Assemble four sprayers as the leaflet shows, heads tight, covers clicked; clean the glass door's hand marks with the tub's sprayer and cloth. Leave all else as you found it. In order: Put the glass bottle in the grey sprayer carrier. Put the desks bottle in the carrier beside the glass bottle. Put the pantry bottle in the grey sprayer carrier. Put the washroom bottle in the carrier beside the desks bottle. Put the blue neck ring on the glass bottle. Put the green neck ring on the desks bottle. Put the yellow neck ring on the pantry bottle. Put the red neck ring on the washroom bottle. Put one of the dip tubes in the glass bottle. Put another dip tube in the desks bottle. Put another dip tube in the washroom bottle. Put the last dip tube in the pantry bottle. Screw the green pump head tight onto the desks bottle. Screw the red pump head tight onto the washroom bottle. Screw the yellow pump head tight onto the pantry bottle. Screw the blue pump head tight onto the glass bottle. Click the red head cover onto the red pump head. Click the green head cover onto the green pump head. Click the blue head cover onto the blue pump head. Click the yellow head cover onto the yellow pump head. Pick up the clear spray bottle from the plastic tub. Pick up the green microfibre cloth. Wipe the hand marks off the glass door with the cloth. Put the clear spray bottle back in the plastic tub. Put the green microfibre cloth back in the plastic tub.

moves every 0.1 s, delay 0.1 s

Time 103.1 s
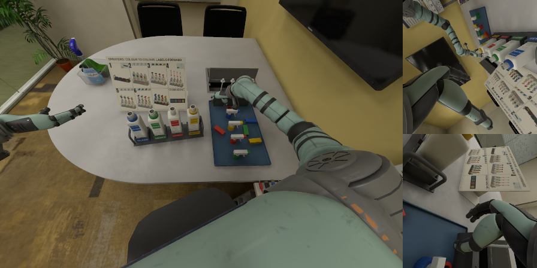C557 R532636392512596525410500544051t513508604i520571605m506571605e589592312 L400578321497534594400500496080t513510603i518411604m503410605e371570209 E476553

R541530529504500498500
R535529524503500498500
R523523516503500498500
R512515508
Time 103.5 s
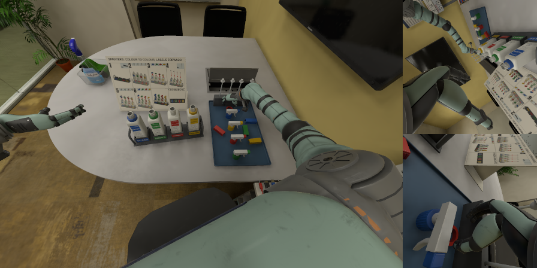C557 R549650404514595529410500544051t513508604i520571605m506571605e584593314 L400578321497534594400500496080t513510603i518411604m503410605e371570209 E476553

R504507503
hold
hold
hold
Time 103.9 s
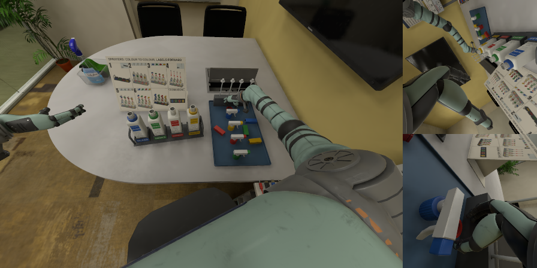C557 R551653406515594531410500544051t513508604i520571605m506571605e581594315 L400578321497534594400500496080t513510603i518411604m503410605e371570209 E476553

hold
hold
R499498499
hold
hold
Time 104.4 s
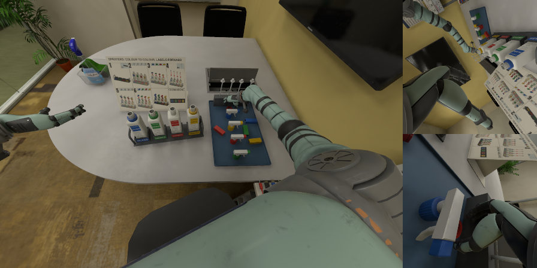C557 R551653406515594531410500544051t513508604i520571605m506571605e581594315 L400578321497534594400500496080t513510603i518411604m503410605e371570209 E476553

hold
R500504498
R500511498
R500513498
R500511498t500503500i500497500m500497500
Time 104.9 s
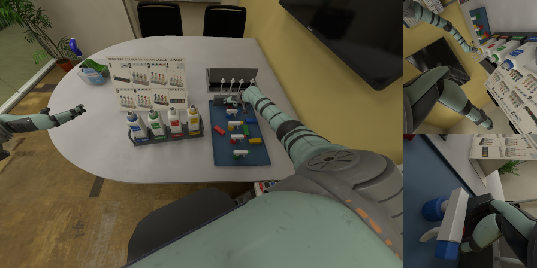C557 R551656405515594531410500544051t513508604i520571605m506571605e580595315 L400578321497534594400500496080t513510603i518411604m503410605e371570209 E476553

R500506498t500505500i500495500m500492500
Rt500505500i500495500
Rt500505500i500495500
Rt500504500i500495500m500496500
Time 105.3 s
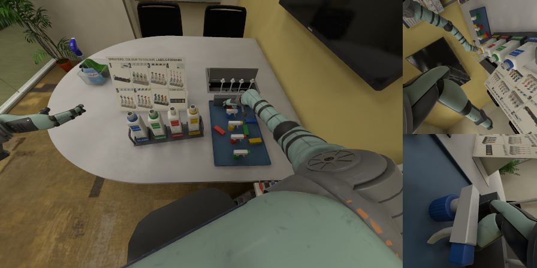C557 R550659405515594531410500544045t513510604i520569605m506567605e578596315 L400578321497534594400500496080t513510603i518411604m503410605e371570209 E476553

Rt500504500i500495500
Rt500499500i500495500m500499500
Rt500501500i500499500m500499500
Rt500505499i500499500m500497499
Rt500511499i500498500m500495499
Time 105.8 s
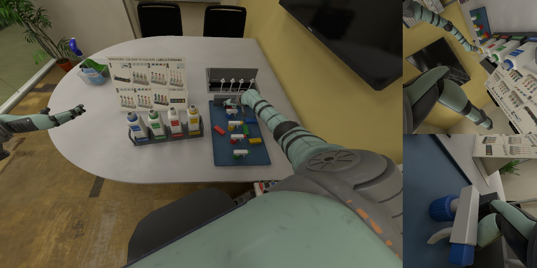C557 R550659405515594531410500544039t513512605i520564605m506563606e578596315 L400578322497534594400500496080t513510603i518411604m503410605e371570209 E476553

R500498499t500512498i500496499m500494498
R497493498
R491484496t500511498i500494499m499492498
R480474490t500507499i500496500m499494499
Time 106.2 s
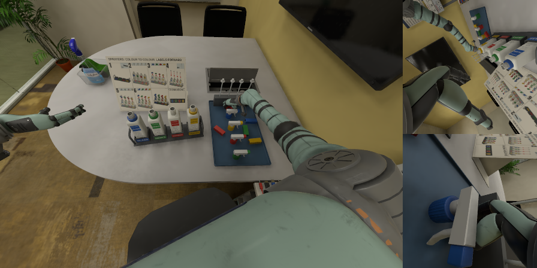C557 R550658405515594531410500544036t513515604i520564605m506563605e579596315 L400578321497534594400500496080t513510603i518411604m503410605e371570209 E476553

R469467485t500508499
R460464483t500509499m500493499e505500498
R455463481t501511498i499496499m500493498
R452463481i499495499
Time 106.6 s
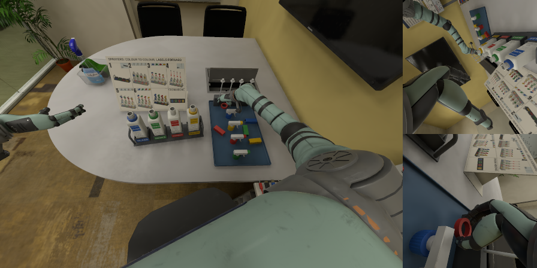C557 R537645399516594531410500544036t513514604i520563605m505562606e584595313 L400578321497534594400500497080t513510603i518411604m503410605e371570209 E476553

R453464481t501512498
R454464481
R453463480t500512498
R453463480
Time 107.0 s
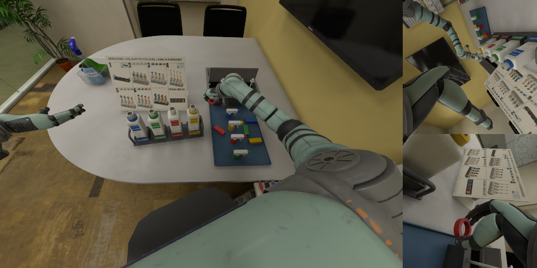C557 R516629391516594531410500544035t513514604i520563605m505562605e580594316 L400578321497534594400500496080t513510603i518411604m503410605e371570209 E476553

R454464481
R455465480e468495513
R456468477
R458476470t500510499i500497500m500494499
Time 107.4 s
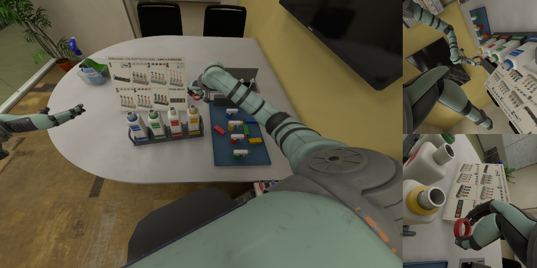C557 R495614382515594531410500544035t513514604i520563605m505562605e569591322 L400578321497534594400500496080t513510603i518411604m503410605e371570209 E476553

R461485463t500511498i500496499m500494498
R465493460t500512498
R471499461m500493498
R480502472
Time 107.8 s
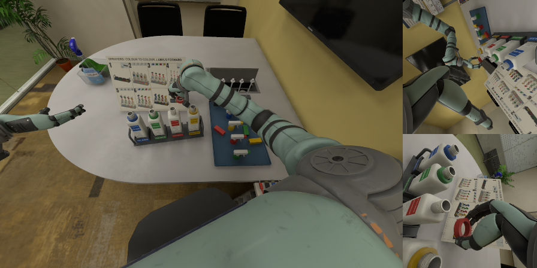C557 R477607367515594531410500544035t513515604i520563605m505562605e557592323 L400578321497534594400500496080t513510603i518411604m503410605e371570209 E476553

R489503484
R496502492t499510499m500494499
Rt499508499i500497500m500495499
hold
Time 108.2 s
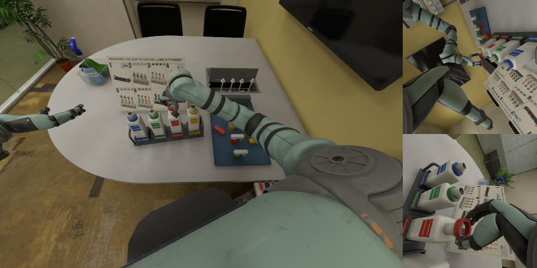C557 R471609359515594531410500544035t513515604i520563605m505562605e552594322 L400578321497534594400500496080t513510603i518411604m503410605e371570209 E476553

Rt500508499
hold
hold
R502499500
R503499500
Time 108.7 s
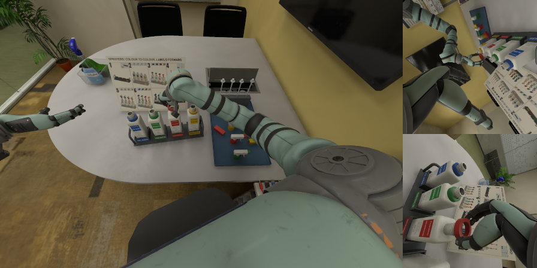C557 R471609359515594531410500544036t512514604i520563605m505562606e552594322 L400578321497534594400500496080t513510603i518411604m503410605e371570209 E476553

hold
hold
hold
R500500499
R499503499
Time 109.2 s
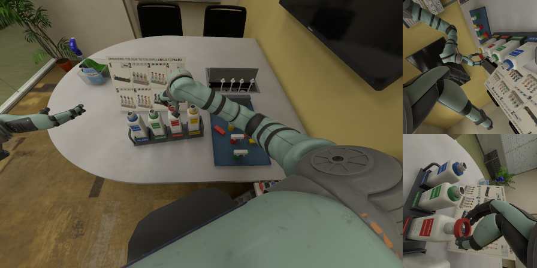C557 R471609359515594531410500544036t512514604i520563605m505562606e552594322 L400578321497534594400500496080t513510603i518411604m503410605e371570209 E476553

R500507499
R501511499t501509499i499497500
R501515500
R501516500
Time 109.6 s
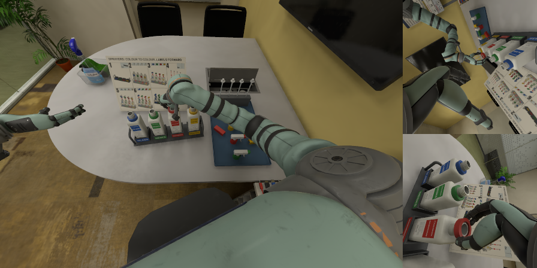C557 R470614359515594531410500544036t513514604i520563605m505562606e552596321 L400578321497534594400500496080t513510603i518411604m503410605e371570209 E476553

R501511499
R502507499t501506499i500498500m500496499
Rt500502500i500499500m500499500
Rt500499500i500501500m500501500
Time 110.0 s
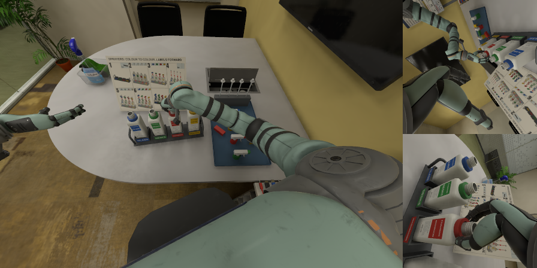C557 R471619359515594531410500544036t513514605i520563606m505562606e553598319 L400578321497534594400500496080t513510603i518411604m503410605e371570209 E476553

Rt500499500i500501500m500501500
Rt500498500i500502500m500502500
Rt500498500i500503500m500503500
Rt500494500i500506500m500507500
Rt500495500i500506500m500507500
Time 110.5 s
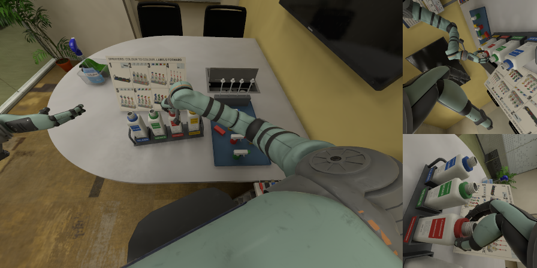C557 R471619359515594531410500544042t513511605i520566606m505565606e553598319 L400578321497534594400500496080t513510603i518411604m503410605e371570209 E476553

hold
Rt500499500
hold
hold
R502490501500501500500
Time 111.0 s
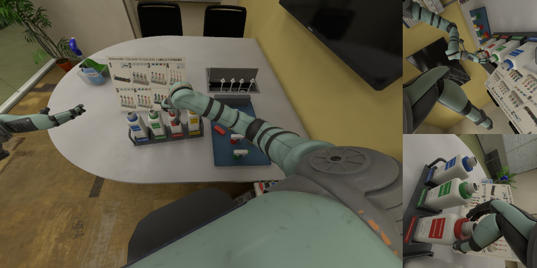C557 R471619359515594531410500544051t513507605i520571606m505571606e553598319 L400578321497534594400500496080t513510603i518411604m503410605e371570209 E476553

R505481503499502501500t500503500i500498500m500497500
R515477512498504502500t500509500i500493500m500491500
R526477522498507503500t500512500i500489500m500488500
R537484533496511504500t500511500i500489500m500488500
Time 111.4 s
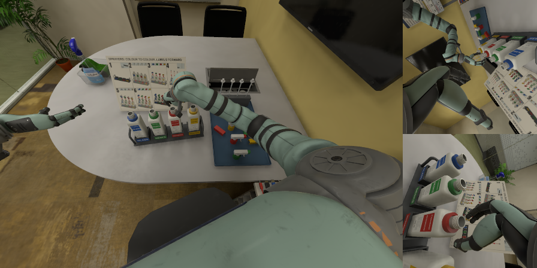C557 R475611363515595528412499548043t513512605i520567606m505566606e555596321 L400578321497534594400500496080t513510603i518411604m503410605e371570209 E476553

R545493541495514505500t500509500i500494500m500494500
R549497544495515505500t500503500i500494500m500496500
R550498544495515506500t500499499i500498499m500498499
R550498544495516506500t500503499i500496499m500496499
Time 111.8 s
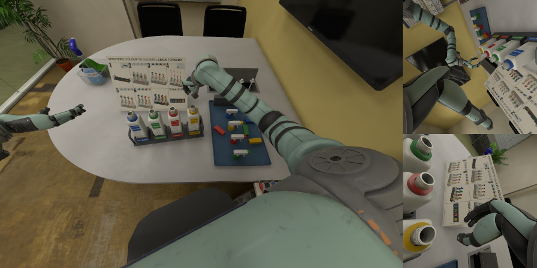C557 R494609381512598517425498566024t513521605i520558606m505558606e565591323 L400578321497534594400500497080t513510603i518411604m503410605e371570209 E476553

R550498544496516505500t500502500i500499500m500499500
R550498544496515505500t500503500i500498500m500498500
R549498544495515505500t500506499i500497500m500497499
R547498542496515505500t499500500i501500500m500501500
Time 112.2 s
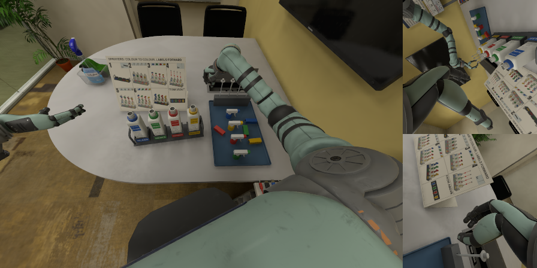C557 R516608401506600507442498582020t513523604i520556605m505555605e572586324 L400578321497534594400500496080t513510603i518411604m503410605e371570209 E476553

R543499538497513505500i500501500
R533499528497510503500
R521498517498507502500m500501500
R510498508
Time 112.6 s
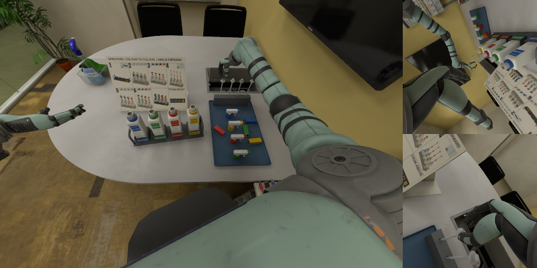C557 R533609416500600499458500591020t513523604i520556605m505556605e571579328 L400578321497534594400500496080t513510603i518411604m503410605e371570209 E476553

hold
hold
hold
hold
hold
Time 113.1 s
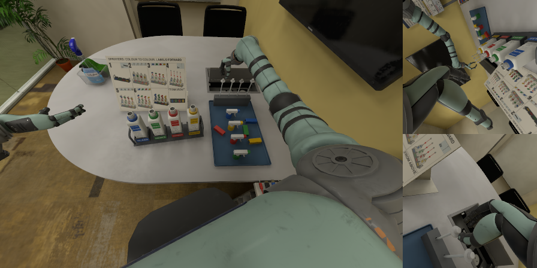C557 R534608417499600500459500591021t512523604i520556605m505556605e570578329 L400578321497534594400500496080t513510603i518411604m503410605e371570209 E476553

hold
R499498498
hold
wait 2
R501504499
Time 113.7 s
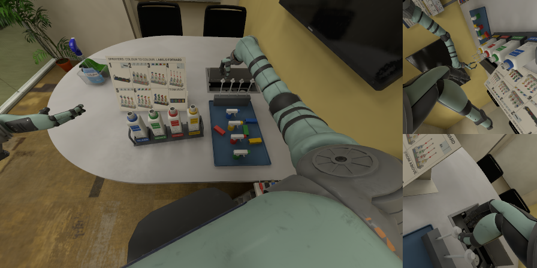C557 R534608417500600500459500591021t512523604i520556605m505556605e570578329 L400578321497534594400500496080t513510603i518411604m503410605e371570209 E476553

R501509499
R500511499
R500510498t500502500i500498500m500497500
R501505498t500505500i500496500m500495500
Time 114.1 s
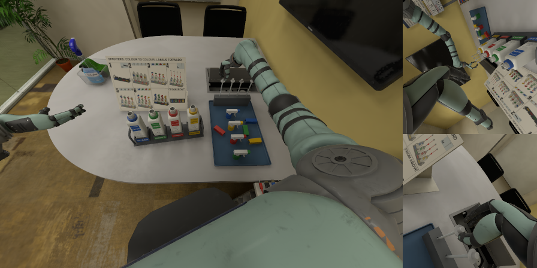C557 R534612417500600500459500591021t512523604i520556605m505556605e570579328 L400578321497534594400500496080t513510603i518411604m503410605e371570209 E476553

Ri500496500
Rt500504500i500496500m500495500
Rt500504500i500495500m500495500
Rt500504500m500495500
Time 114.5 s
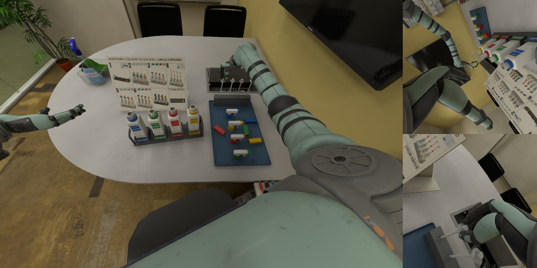C557 R534614417500600500459500591012t513527604i520552605m505551605e570580328 L400578321497534594400500496080t513510603i518411604m503410605e371570209 E476553

Rt500504500i500495500m500495500
Rt500499500i500499500m500495500
Rt500502499i500499499m500499499
Rt501507498i499497499m500498498
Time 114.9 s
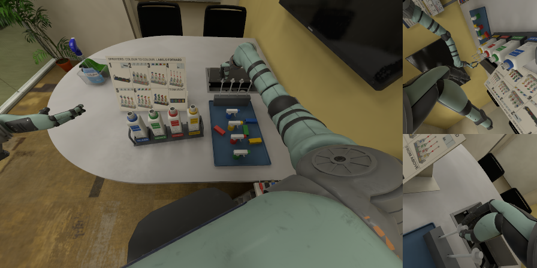C557 R534614417500600500459500591006t513529605i520549606m505546606e570580328 L400578321497534594400500496080t513510603i518411604m503410605e371570209 E476553

R500499499t501510497i499497499
hold
R501497499i499496499m500497499
R501488499
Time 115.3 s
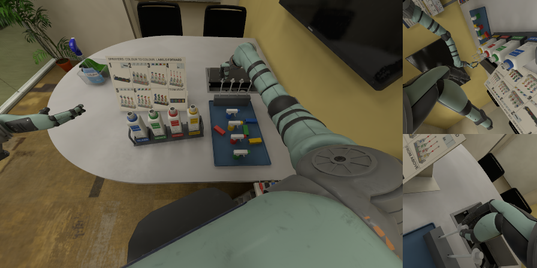C557 R534614417500600500459500591005t513530604i520549605m506547605e570580328 L400578321497534594400500496080t513510603i518411604m503410605e371570209 E476553

R500477498i499495498
R497463497m499496498
R492452494
R481455486
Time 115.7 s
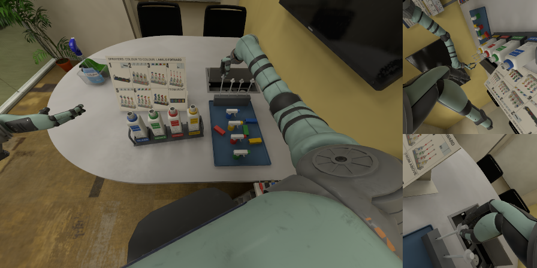C557 R533605417500600500459500591005t513530604i520548605m506546605e570576329 L400578321497534594400500496080t513510603i518411604m503410605e371570209 E476553

R467464479t500509497
R456473472t501510497i499494498
R448480467e479504503
R446483466500500499500e474504504
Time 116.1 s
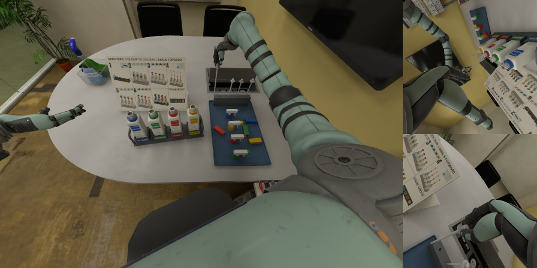C557 R520589408500600500459500591004t513531604i520549605m505546605e568573331 L400578321497534594400500496080t513510603i518411604m503410605e371570209 E476553

R445483466t501509497
R445483465
R446482465
R447482465
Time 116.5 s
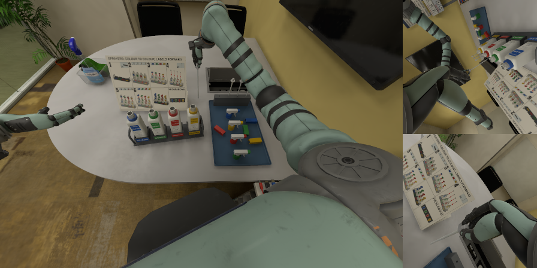C557 R496581393501600501460500591003t513531604i520549605m505546605e556574333 L400578321497534594400500496080t513510603i518411604m503410605e371570209 E476553

R447483465
R446483466
R446483466499500500500
R447483466
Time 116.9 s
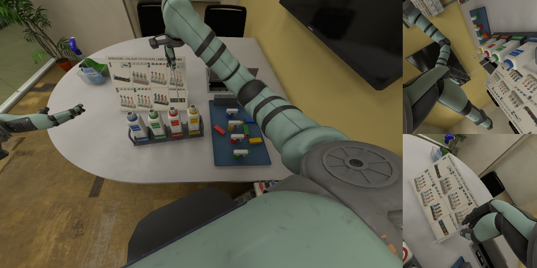C557 R474575380501600501460500591003t513531604i520549605m505546605e539569333 L400578321497534594400500496080t513510603i518411604m503410605e371570209 E476553

R448483466
R448482466
R449483466
R453486468e463471483
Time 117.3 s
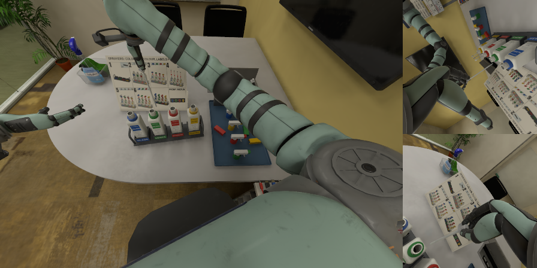C557 R450568365502600500460501592003t513531604i520549605m505546605e519560329 L400578321497534594400500496080t513510603i518411604m503410605e371570209 E476553

R458489472
R471493481
R484498489
R495499495
